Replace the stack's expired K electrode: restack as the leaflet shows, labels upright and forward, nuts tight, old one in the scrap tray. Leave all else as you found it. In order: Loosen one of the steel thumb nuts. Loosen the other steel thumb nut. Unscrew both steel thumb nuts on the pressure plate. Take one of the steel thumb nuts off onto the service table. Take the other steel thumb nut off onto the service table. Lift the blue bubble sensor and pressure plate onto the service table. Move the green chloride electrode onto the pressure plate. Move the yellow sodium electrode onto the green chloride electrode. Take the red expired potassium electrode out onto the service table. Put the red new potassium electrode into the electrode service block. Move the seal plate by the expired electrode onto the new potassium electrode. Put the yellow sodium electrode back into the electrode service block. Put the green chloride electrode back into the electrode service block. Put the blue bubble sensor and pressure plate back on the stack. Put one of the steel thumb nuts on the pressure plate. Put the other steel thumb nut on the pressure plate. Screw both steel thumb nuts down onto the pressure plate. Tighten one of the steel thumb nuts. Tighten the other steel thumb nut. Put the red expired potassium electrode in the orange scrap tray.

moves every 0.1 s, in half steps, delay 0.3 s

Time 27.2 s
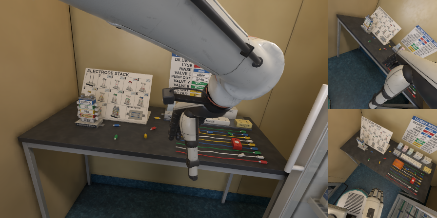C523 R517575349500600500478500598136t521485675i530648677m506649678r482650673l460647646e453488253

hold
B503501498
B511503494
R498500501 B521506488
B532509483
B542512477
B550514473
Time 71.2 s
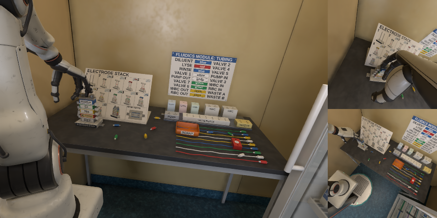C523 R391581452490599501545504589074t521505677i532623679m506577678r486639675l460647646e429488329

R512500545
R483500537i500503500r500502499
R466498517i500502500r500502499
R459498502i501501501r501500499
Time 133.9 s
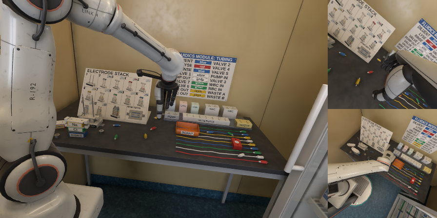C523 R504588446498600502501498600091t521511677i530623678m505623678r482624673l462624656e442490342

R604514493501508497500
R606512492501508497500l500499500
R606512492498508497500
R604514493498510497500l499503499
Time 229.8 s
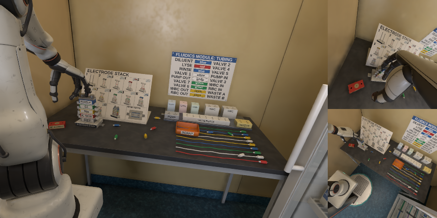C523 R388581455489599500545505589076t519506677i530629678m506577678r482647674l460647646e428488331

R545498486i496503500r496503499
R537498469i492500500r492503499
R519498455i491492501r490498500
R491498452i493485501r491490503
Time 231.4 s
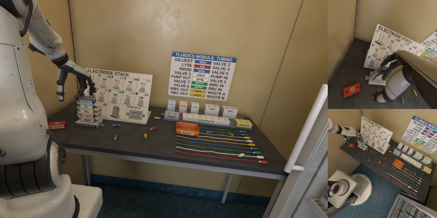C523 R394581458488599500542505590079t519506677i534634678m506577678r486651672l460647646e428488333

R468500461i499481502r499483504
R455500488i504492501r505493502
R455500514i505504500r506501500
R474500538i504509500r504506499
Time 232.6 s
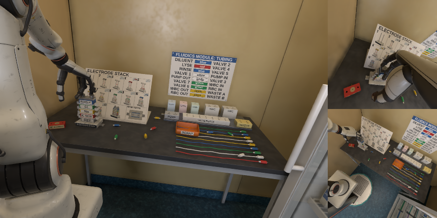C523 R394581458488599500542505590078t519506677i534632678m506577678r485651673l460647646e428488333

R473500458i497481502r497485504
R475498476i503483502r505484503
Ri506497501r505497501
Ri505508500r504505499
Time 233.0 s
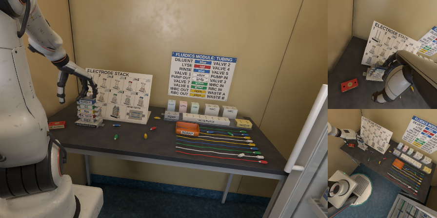C523 R396581450488599501544505589077t519506677i524631677m506577678r476650672l459647646e430488326

Ri502510500r502509498
Ri501506500
R501496494
R501492490r500501500
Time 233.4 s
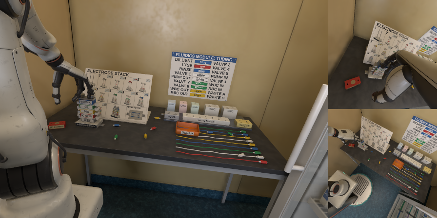C523 R394581448489599501545505589075t519506677i529627678m506577678r482646673l460647646e431488325

R501484490
R502474496
R510468508502494499500
R520468520501488497500
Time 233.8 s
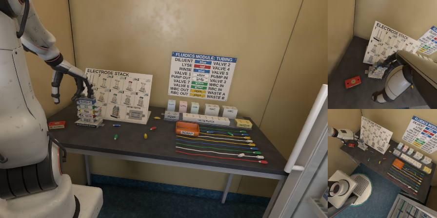C523 R394580447488599501545505589077t519506677i530630679m506577678r482650672l460647646e431488324

R534482538500482493500
R546498554501474490500
R555508565502466489500
R559508567504466491500
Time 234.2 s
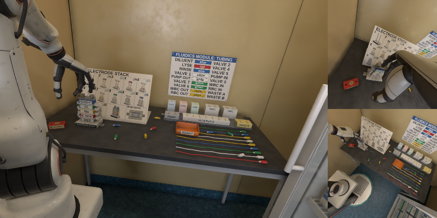C523 R396574450490599500540504592077t519506677i530630679m506577678r482650673l460647646e432488323

R551506555504472491500
R540504541503480493500
R521500522502490496500
R509500506
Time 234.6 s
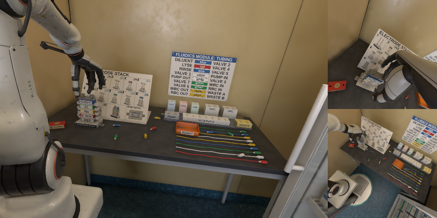C523 R408575464498600499516502599077t519506677i530630679m506577678r482650673l460647646e429488331

hold
hold
Ri500501500
Rt500497500i500504500m500504501r500498500
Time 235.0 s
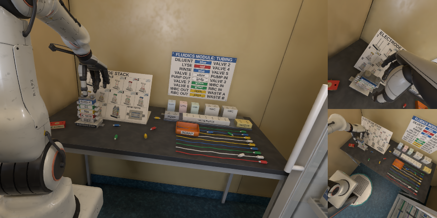C523 R412576468500600499509501600077t519506677i530630679m506577678r482650673l460647646e428488336

Rt501491500i502509500m499522504r500472500l501489505
Rt501484500i503509500m501540505r501427481l505450508
Rt502483499i503509500m502552501r503415438l510415480
Rt501489498i502507499m503547496r503447427l509427438
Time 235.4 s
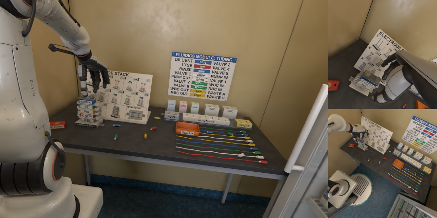C523 R412576468500600499510501600082t519504677i530633679m506581679r482647673l460646646e428488335

Ri501506499m502530495r502484453l506467439
Rr501499487l500498464
Rr501500497l500501492
Rr500500497l501500497
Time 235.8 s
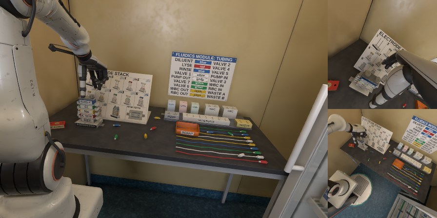C523 R412576468500600499510501600136t521485675i533644679m508642680r485557604l471553606e428488335

Rt504516502i497497501m497484501r500501495l500501497
Rt505529504i497481504m496481501
Rt505532503m497481501l500501499
Rt504529499i499481503m499482499
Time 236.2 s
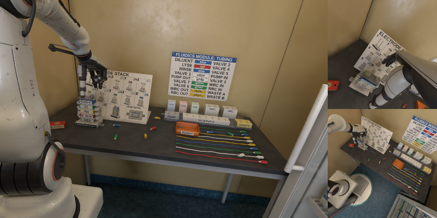C523 R412576468500600499510501600136t521485675i534648677m509648678r486556597l470554587e428488335

Rt503520498i499482501m500483499
Rm501485499
Ri500490500m501487500
Rt500501500i500493499m501487500
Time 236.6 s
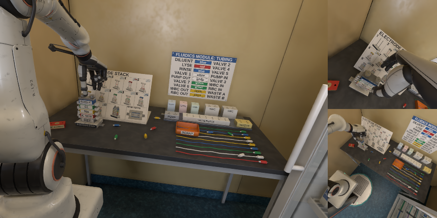C523 R412576468500600499510501600076t528525678i531625682m505621679r486557594l470556585e428488335

Ri500494499
Ri500495499
Ri500495499
Ri500495499
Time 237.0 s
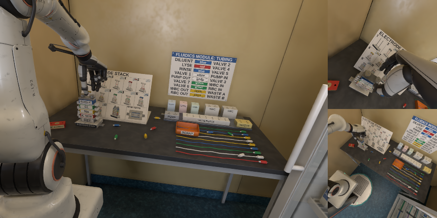C523 R412576468500600499510501600053t529532677i530610681m506603678r486557594l470556585e428488335

Ri500496498
R502492499500496500500t493504499i504492498m503496499
R502480499500488500500t493505500m503496500
R502476499500476500500
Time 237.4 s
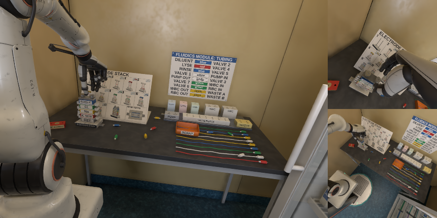C523 R412576468500600499510501600049t529532677i530603680m506600678r486557594l470556585e428488335

R502484499500464500500t499506499i500497499m500497499r500500498l500500499
R503496498500456500500t499501500i500499500m500499500r500500499
R503500498501454502500
R503502498499454503500r500500501
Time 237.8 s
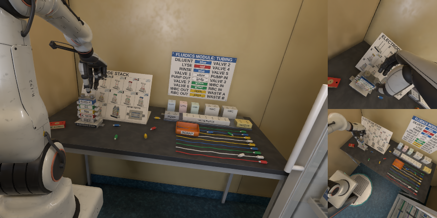C523 R412573468501600499496501600038t522537677i534596678m509596678r486557594l470556585e428488335

R503500498501450502500
R502500499501448502500
R502500499498446501500
R503500498498442501500
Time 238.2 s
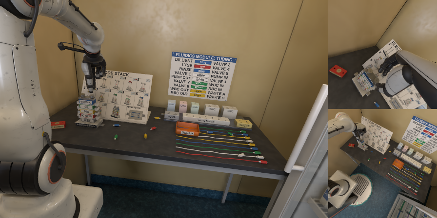C523 R412573468501600499462501592037t521537677i534595678m509596678r486557594l470556584e429488337

R504502500498440501500
R503502498497440502500
R502502499497438502500
R503502498498438501500
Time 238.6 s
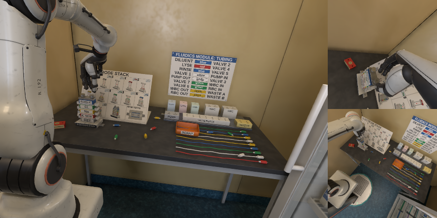C523 R412572468501600501427500569037t521537677i534595678m509596678r486557594l470556584e430489346

R503502498497438502500
R502500499496442500500
R502504499496448500500
R501516497497462499500
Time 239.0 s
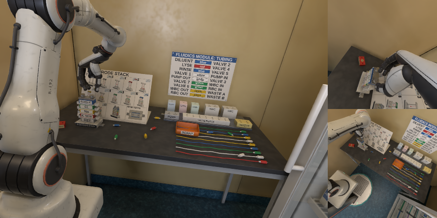C523 R412573468500600501404500528037t521537677i534595678m509596678r486557594l470556584e433493360

R501526497497478499500
R500516496497490499500
hold
R501498497
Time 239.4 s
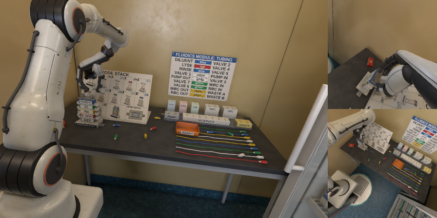C523 R412575469500600501400500494037t521537677i534595678m509596678r486557594l470556584e434499372

hold
hold
R501500497t500502500m500499500
R501508497497500499500t500506500i500495500m500494500
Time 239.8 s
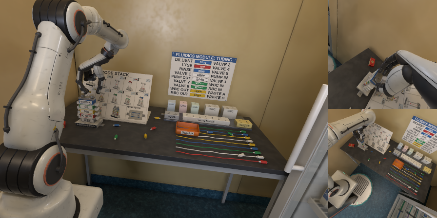C523 R412577468500600500400500492037t521537677i534595678m509596678r486557594l470556584e434500374

R501518497t500506500
R502522499t500506500i500495500m500494500
R501518497t500505500i500495500m500494500
R501508497t500505500i500495500m500494500
Rt500505500i500495500m500499500
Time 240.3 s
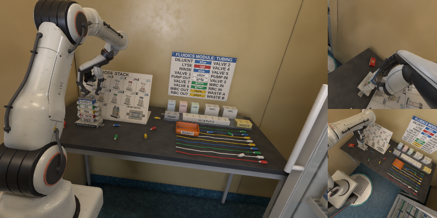C523 R412579468500600499400500492028t521542677i534591678m509591678r486557594l470556584e434501375

R503500498t500500499i500495500
Rt500500499i500495500
Rt500503499i499499500m500498499
Rt501513497i498495498m500493497r500501498l501500499
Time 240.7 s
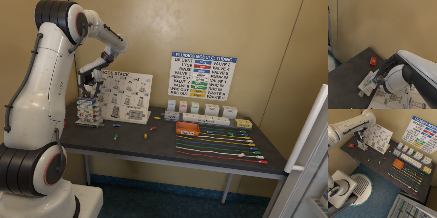C523 R412581468500600499400500492018t521547677i534585678m509587679r486557594l470556584e434501376

Rt502523493i498491496m499489495r500500496l501500496
R501500497500502500500t502528490i498487495m499486494r500500496
R501498497500514500500m499486494r500500496l501501496
R501498497500528500500r500500496l501501496
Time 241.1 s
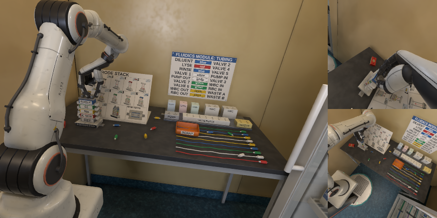C523 R412581468500600499400500492015t522549676i533583678m509587678r486557593l470556584e434501376

R501498497502544499500t502523492i498490496m499487495r500500496
R502498499502554499500t503525492i498489496m499486495r499501496l500501497
R502498499502558499500t504526491r499501496l500501497
R502496499502560499500i497489496m500486494r500501496l500501497
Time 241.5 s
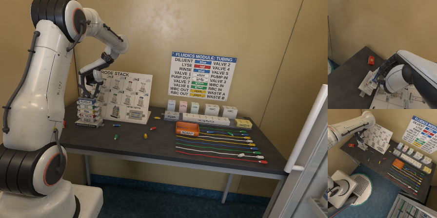C523 R412582468500600498400500506013t521550676i534582677m509586678r486557587l470557578e434499373

R501496497504562500500r500501497l500501497
R501496497504560500500
R502496499503556498500r499502498
R502496499503554498500
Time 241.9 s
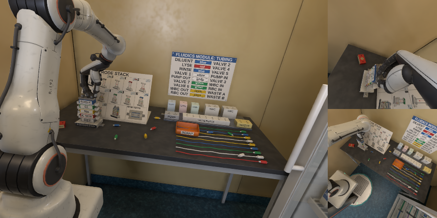C523 R412582468500600497413502549012t520551676i534582677m508586678r486558582l470558574e433493361

R502496499503550498500
R503496501503546498500r500502499
R503496501502542499500
R503496501502540499500
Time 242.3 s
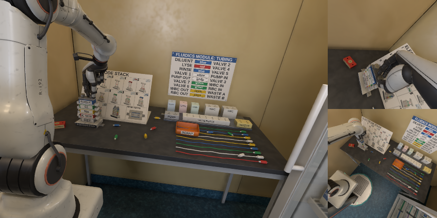C523 R412582468500600498441502580012t520551676i534582678m509586678r486559580l469559573e430490348

R503496501502536499500
R503496501501534497500
R503496501501532497500
R503496501501532497500
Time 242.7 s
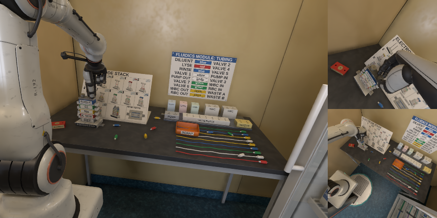C523 R412582468499600498468502595012t520550676i534582678m509586678r486561580l469559573e429488341

R503496501502532499500
R503496501502530499500
R504496500501524497500t506526491
R504496500499516498500
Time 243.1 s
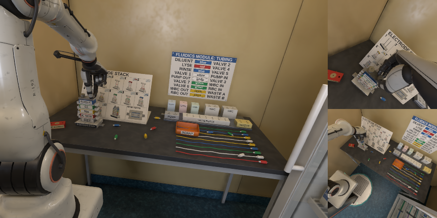C523 R412582468500600498493502600012t520550676i534582677m509586678r486561580l469559573e428488338

R504496500499512498500
R504496500499512498500
R504496500499512498500
R504496500499516498500
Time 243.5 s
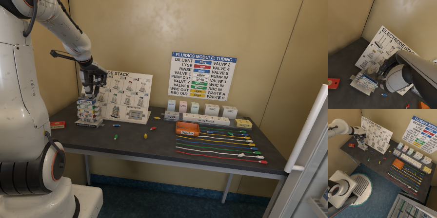C523 R412582468499600499509501600012t520550676i534582677m509586678r486561580l469559573e428488337

R504496500499526498500
R504496500500540500500
R504496500502552499500
R504496500501556497500
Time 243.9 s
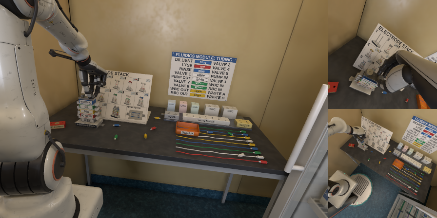C523 R412582468500600499520501598012t520550676i534582677m509586678r486561580l469559573e428488337

R504496500498560497500
R504496500497562499500
R504496500499560498500
R506498498498560497500
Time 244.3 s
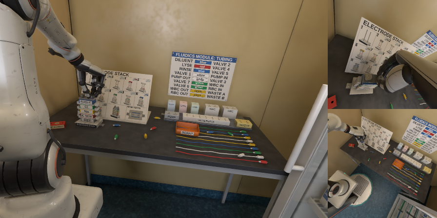C523 R412582468500600500555500583012t520550676i534582678m509586678r486561580l469559573e426488341

R506498498496562498500t507527490m499486494
R506498498497562499500
R507498496497562499500
R507498496497562499500
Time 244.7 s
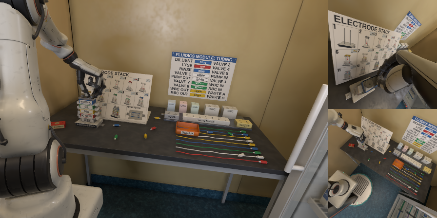C523 R412582469500600500586500551012t520550676i534582677m509585678r486561580l469559573e421491351

R507498496496562498500
R507498496497558499500
R507498496497550499500
R502498496500486500500
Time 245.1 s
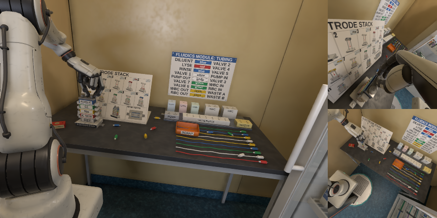C523 R412582469500600500600500507012t521550676i534582677m508584678r486561580l469559573e416496364

hold
hold
Rt502527490m500490496
hold
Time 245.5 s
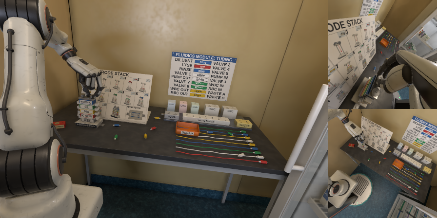C523 R411582469500600501600500497012t523550676i534583678m508584677r486561580l469559573e414499371

R503498498498504501500
R505498497497514499500
R508496497497522499500
R508498497497528499500
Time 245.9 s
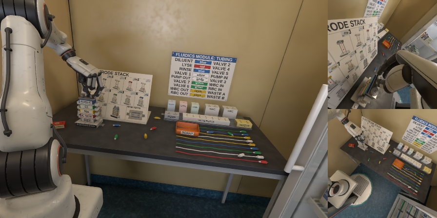C523 R411582469500600501600500497012t523550676i534583678m508584678r486561580l469559573e414498369

R508498495498526501500
hold
hold
hold
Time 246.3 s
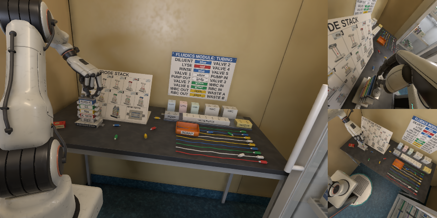C523 R412582469501600500598499481012t521550676i534582677m508584678r486561580l469559573e413501373

R502498496500500500500
hold
hold
hold
R502498499500500500500
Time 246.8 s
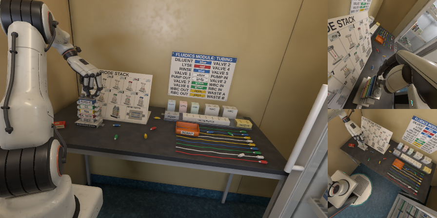C523 R412582469500600500598500478012t520550676i534582677m508584678r486561580l469559573e413502375

hold
R502498496t505528490m500488494
hold
R502498499500500500500
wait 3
R503498498t506526491i498490497l499500500
